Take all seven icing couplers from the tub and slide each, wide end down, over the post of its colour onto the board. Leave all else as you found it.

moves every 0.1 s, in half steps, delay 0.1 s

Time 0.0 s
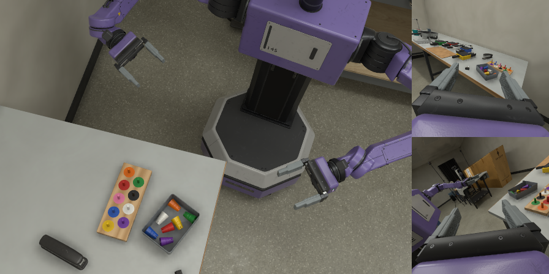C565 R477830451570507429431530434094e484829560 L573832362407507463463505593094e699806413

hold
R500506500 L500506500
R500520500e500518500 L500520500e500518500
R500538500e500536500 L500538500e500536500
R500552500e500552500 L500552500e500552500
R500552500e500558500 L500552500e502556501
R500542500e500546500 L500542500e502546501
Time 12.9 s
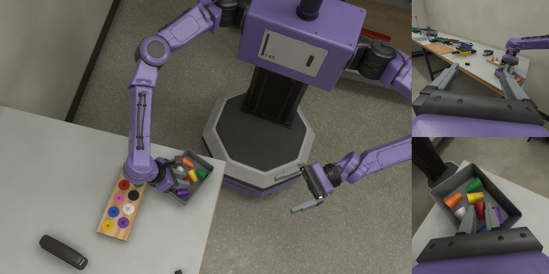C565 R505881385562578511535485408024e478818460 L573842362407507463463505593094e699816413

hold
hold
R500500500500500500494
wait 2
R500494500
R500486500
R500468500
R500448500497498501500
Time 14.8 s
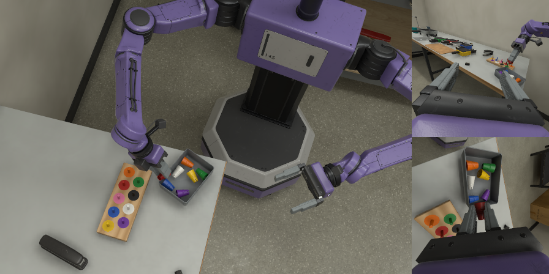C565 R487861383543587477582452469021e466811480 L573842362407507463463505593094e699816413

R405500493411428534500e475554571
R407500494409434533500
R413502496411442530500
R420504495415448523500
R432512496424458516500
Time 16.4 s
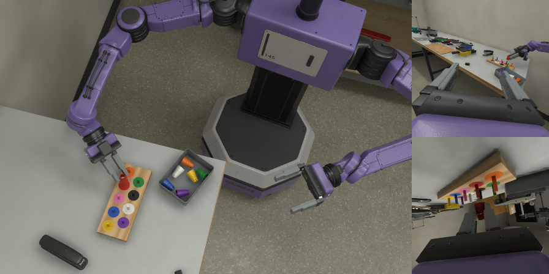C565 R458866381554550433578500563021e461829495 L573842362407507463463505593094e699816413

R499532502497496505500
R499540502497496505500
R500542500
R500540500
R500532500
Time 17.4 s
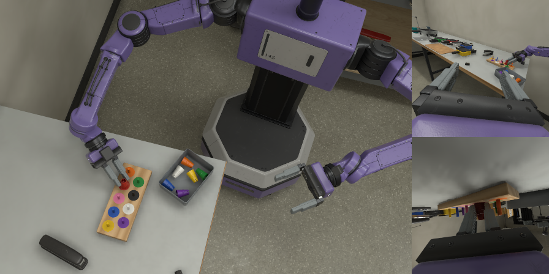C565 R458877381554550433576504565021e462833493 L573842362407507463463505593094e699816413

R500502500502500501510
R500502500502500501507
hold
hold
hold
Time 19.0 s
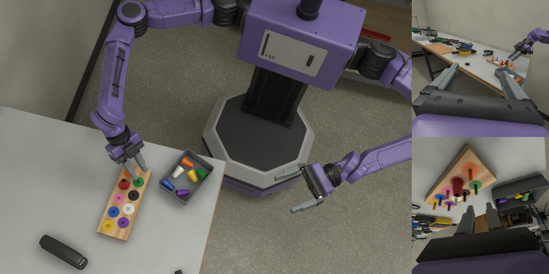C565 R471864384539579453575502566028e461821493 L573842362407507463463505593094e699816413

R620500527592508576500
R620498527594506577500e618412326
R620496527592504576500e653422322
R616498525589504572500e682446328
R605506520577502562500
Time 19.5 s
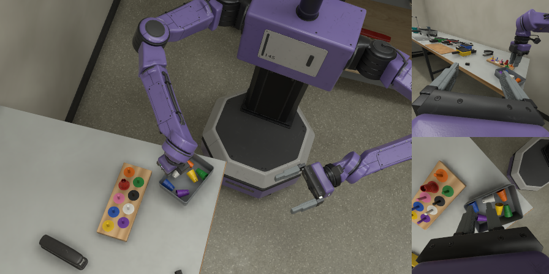C565 R497864389487598516577500563028e477804464 L573842362407507463463505593094e699816413

R587518516563502551500
R559526511541500533500
R534530507522500518500
R514522504509500508500
R506512501503500502500
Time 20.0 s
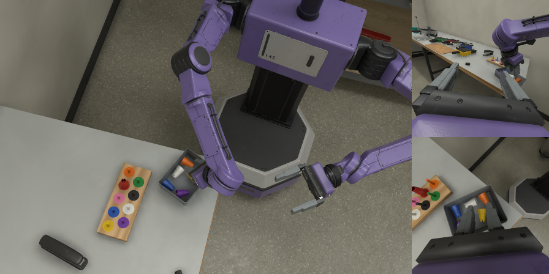C565 R510867392462580547578500562028e506802444 L573842362407507463463505593094e699816413

hold
hold
hold
hold
R499504502500500500472
R501508503
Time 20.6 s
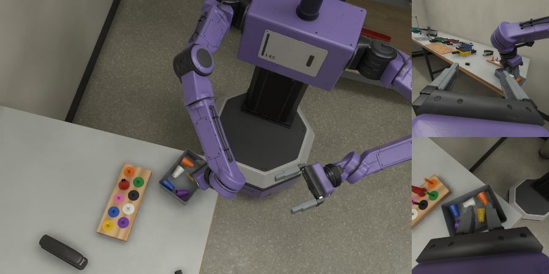C565 R511869392462579548578500562028e507803443 L573842362407507463463505593094e699816413

R501516503500502500500
R502524504
R501530503500504500500
R501534503
R501534503e494524499
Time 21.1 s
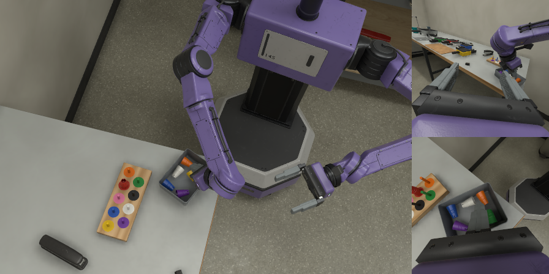C565 R511871392462579548579500562000e507804442 L573842362407507463463505593094e699816413

R500530500
R500522500
R498516499
R493508496
R488504493
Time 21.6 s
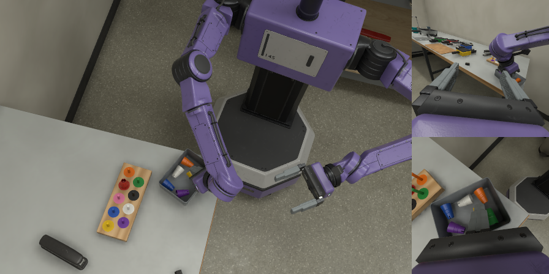C565 R511877393462579549579500561000e507808442 L573842362407507463463505593094e699816413

R484504488
R481504486
R479504485
R481504486
R485494491
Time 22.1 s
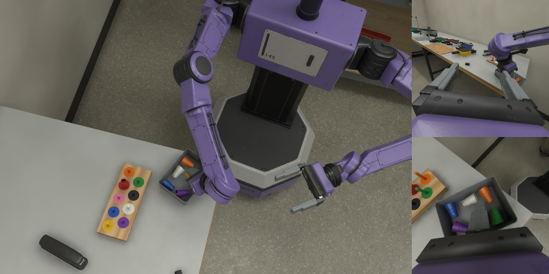C565 R509877391462579549579500561000e508810441 L573842362407507463463505593094e699816413

R490484494501500498500
R495478497502498497500
R499476497503498495500
R506480499507494488500
R513484498513492482529
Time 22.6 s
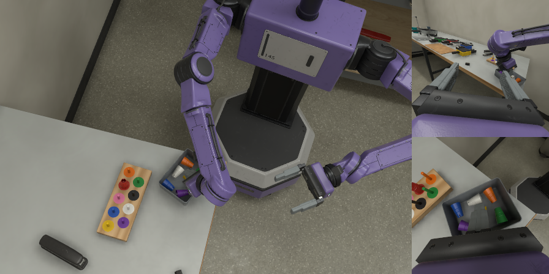C565 R506875389463579550579498561000e508809441 L573842362407507463463505593094e699816413

R514488497516492482500
R514492497514492485500
hold
hold
hold
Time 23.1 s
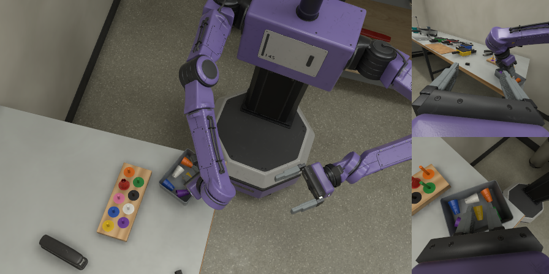C565 R508872389469578554576486564029e512811439 L573842362407507463463505593094e699816413

R500500500501500498500
hold
hold
hold
hold
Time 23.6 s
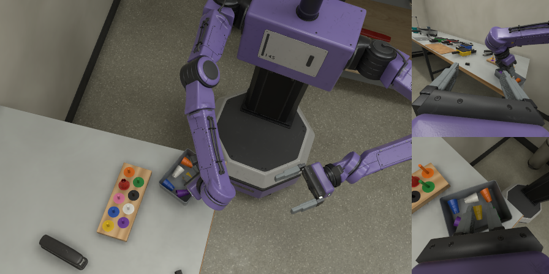C565 R509872388469578555575484564029e512811439 L573842362407507463463505593094e699816413

R497504501500498500500
R497510501500494500500
R496518500500492500500
R495526497500490500500
R495530497500492500500
R497532498
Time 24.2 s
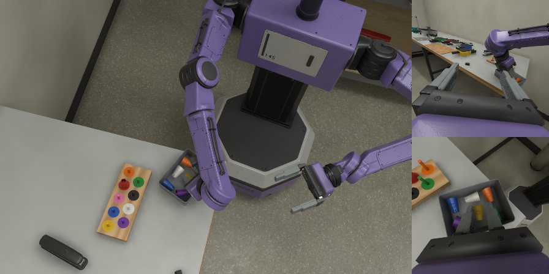C565 R508874388468578554573484567029e512812439 L573842362407507463463505593094e699816413

R498530499
R500526500
R500518500
R500514500
hold
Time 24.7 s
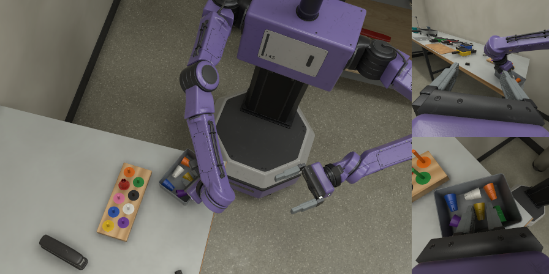C565 R508880388466578553571484568029e512816439 L573842362407507463463505593094e699816413

hold
hold
R500500500500500500494
hold
R500500500500500500494
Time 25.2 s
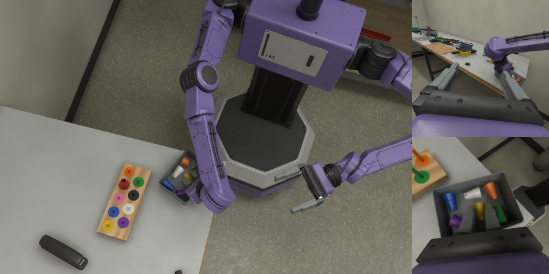C565 R508881388466578553571484569024e512816439 L573842362407507463463505593094e699816413

hold
R500498500500500500494
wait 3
R500496500
R500488500
R499470502
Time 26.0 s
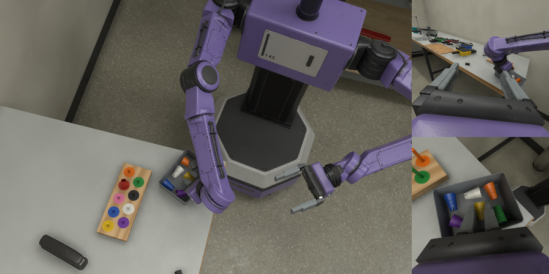C565 R508881388466578553571484569021e512816439 L573842362407507463463505593094e699816413

R499450502497502501500
R492418497488510500500
R485396491473520498500e455424526
R465406476451538500500e428424545
R445432463432554503500e409436559
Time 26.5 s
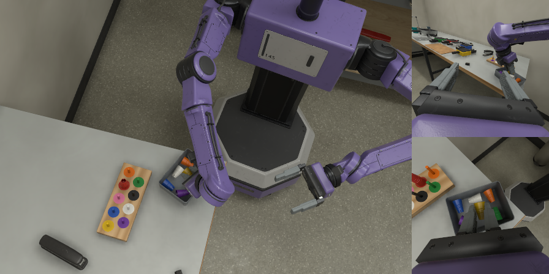C565 R507868387469582549575489565021e509808441 L573842362407507463463505593094e699816413

R426464452418568510500e403450565
R415482443413574514500e409462566
R411494438412576521500
R410496437414578524500
R406498435418580527500
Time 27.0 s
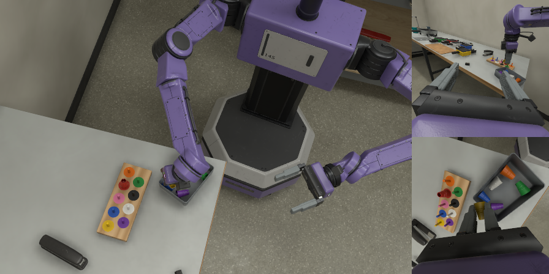C565 R492861377475596512595522521021e493798452 L573842362407507463463505593094e699816413

R405498434419582528500e476486527
R402500434420584526500
R400500433420584526500
R400500433418582527500
R400498433418580529500e526510476
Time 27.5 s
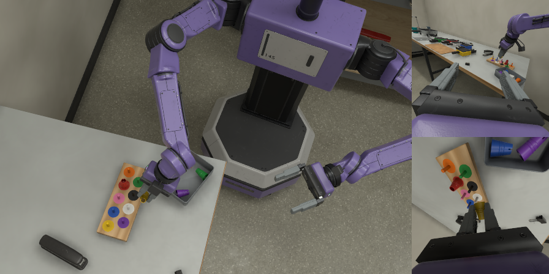C565 R475861366458589483585532459021e488795457 L573842362407507463463505593094e699816413

R402498434418576534500e538524462
R406500439420570538500e549542448
R415512443432558538500
R427520450446546535500
R451526465465530526500
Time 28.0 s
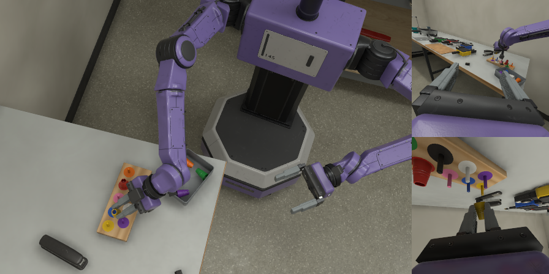C565 R456862353429563470546510412021e495800449 L573842362407507463463505593094e699816413

R473528479481516516500
R489522491
hold
R500504500
hold
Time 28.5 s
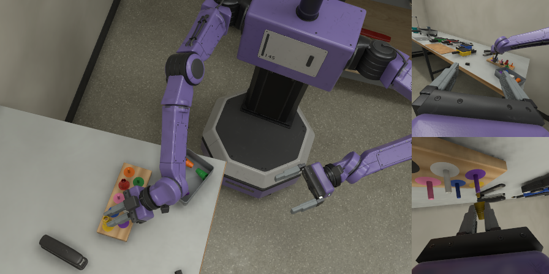C565 R449866349418550472533501406021e502811443 L573842362407507463463505593094e699816413

hold
R500504500
R500512500499502502500
R497524501
R497534501
R497540501
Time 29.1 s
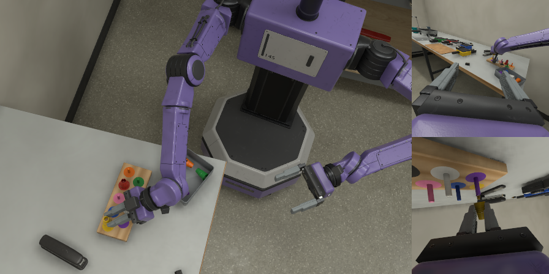C565 R449867349418550472533501405021e502812443 L573842362407507463463505593094e699816413

R500542500
R500538500
R502534501
R500524500
R500516500
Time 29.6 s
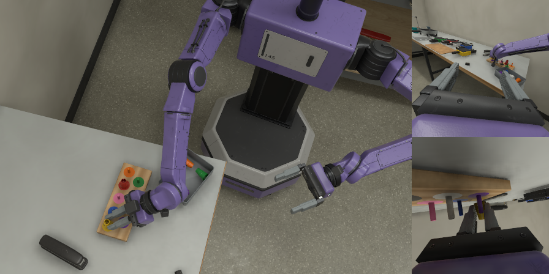C565 R449875349418549472532500405021e504818442 L573842362407507463463505593094e699816413

hold
hold
hold
R500504500500500500510
R500504500500500500507
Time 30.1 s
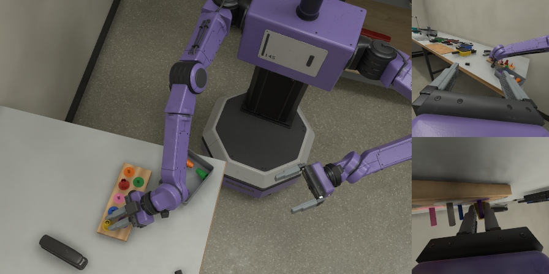C565 R449877349417549472532500405021e504819441 L573842362407507463463505593094e699816413

hold
hold
hold
hold
hold
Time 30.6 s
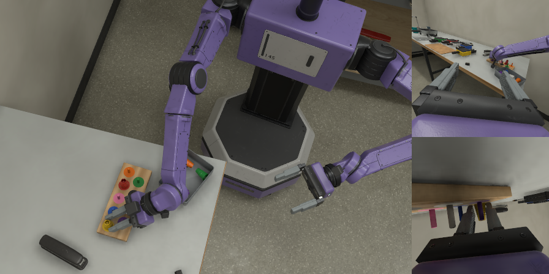C565 R449877349417549472532500405028e504819441 L573842362407507463463505593094e699816413

hold
R499490502
R499476502
R500452500
R507432504501500494500e478450512
R538428519505500477500e466418528
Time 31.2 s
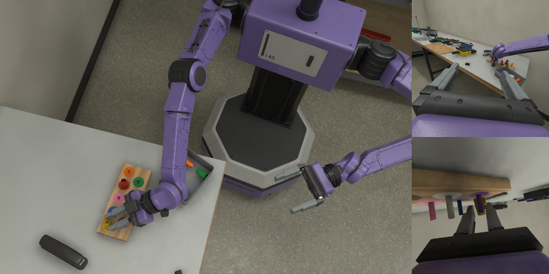C565 R449875349417549472532500405028e504817442 L573842362407507463463505593094e699816413

R576436540507500458500e454396544
R617456561511500436500e448390557
R647476575514500421500e444408564
R663490582515500411500e440432566
R671498585516500406500e440456566
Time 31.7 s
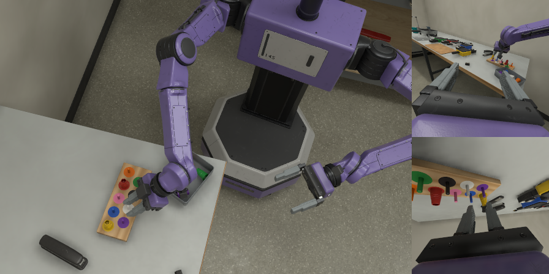C565 R467864358439575475531495405028e495798450 L573842362407507463463505593094e699816413

R670500587514500405500e438474565
R663502582514500410500e441492560
R640514570511500422500e448510546
R611526557509500440500e459520531
R571536537506502459500
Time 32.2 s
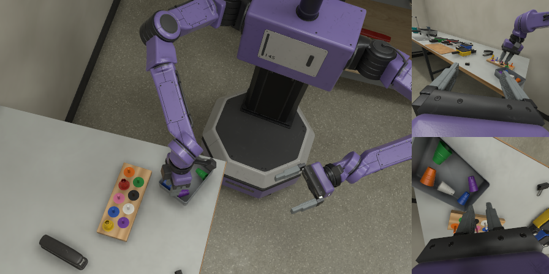C565 R497864374490598482526485405028e484793462 L573842362407507463463505593094e699816413

R539536520
R516528508
R507516504
hold
hold
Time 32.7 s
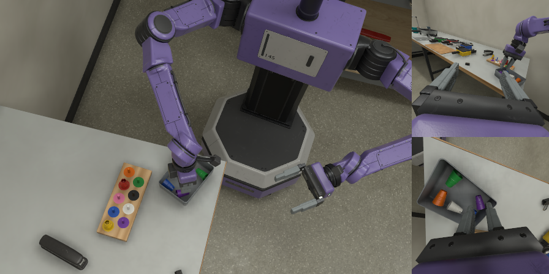C565 R504870377503599485523484404028e480796464 L573842362407507463463505593094e699816413

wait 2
R500506500500498500500
R500514500500496500500
R501530498
R500544496
R501550494501498498500
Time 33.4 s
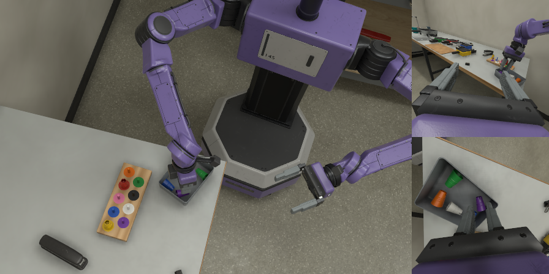C565 R504872377504599485525484404028e480797464 L573842362407507463463505593094e699816413

R501546494
R502540497e498524492
R501534498
R500526500
R500518500
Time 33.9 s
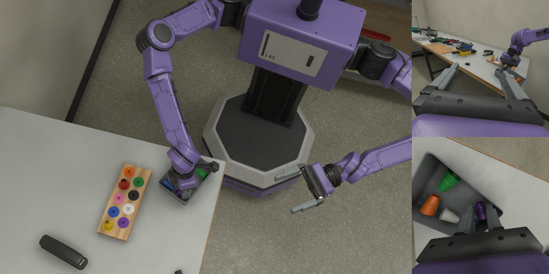C565 R505881376504599486525485404028e481801461 L573842362407507463463505593094e699816413

R500510500
hold
hold
hold
R500500500500500500494
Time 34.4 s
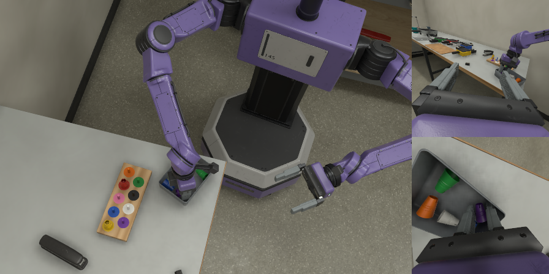C565 R504883376504599485525485404028e480802461 L573842362407507463463505593094e699816413

hold
R500500500500500500494
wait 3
R499492502
R501484503
R501468506500494500500
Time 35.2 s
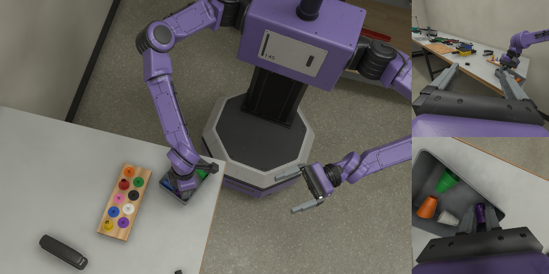C565 R504883376504599485525485404023e480802461 L573842362407507463463505593094e699816413

R502458508500486500500
R503460511500468500500
R502472515500452500500e483506516
R504484517500440500500e482516514
R503492518500432500500e481524512
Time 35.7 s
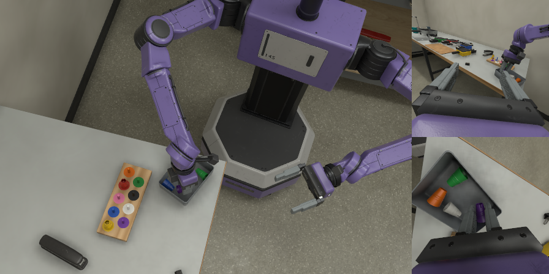C565 R505876378506599486538484409023e479800463 L573842362407507463463505593094e699816413

R503498518500430500500
R506500518500430500500
R506502518500430500500
R506504518500432500500
R506514518500434500500
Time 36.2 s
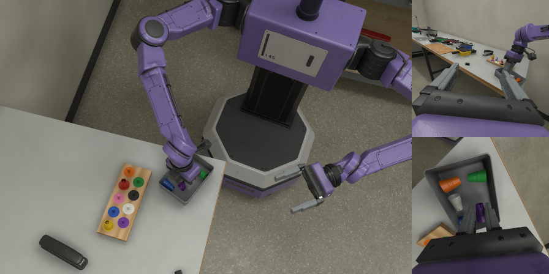C565 R506876382512599490578484439023e476804466 L573842362407507463463505593094e699816413

R504524517500442500500e493528500
R503534514500458500500
R500538507
R501532503
R500522500
